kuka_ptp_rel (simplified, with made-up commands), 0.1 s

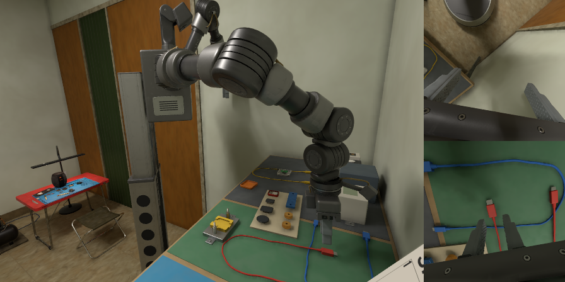R joints 87 67 -121 85 -53 -1 135, 454 -578 914, 7 -3 -100, -45 -90 0, 29. L joints 156 -13 139 138 29 28 159, 351 355 1241, 0 0 -100, 0 100 0, 110. Torso joints 866. Base. Camera 139 -1019 1284, 8 97 -23, 99 -9 -4

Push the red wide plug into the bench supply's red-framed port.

R: PTP_REL {A1 -0.81, A2 -2.15, A3 -1.82, A4 -2.64, A5 1.46, A6 2.03, A7 0.23}
R: GRIP(26.0)
L: PTP_REL {A1 -0.51, A2 0.19, A3 0.10, A4 0.11, A5 -0.03, A6 -0.65, A7 -0.05}
SET_torso({t1 3.1})
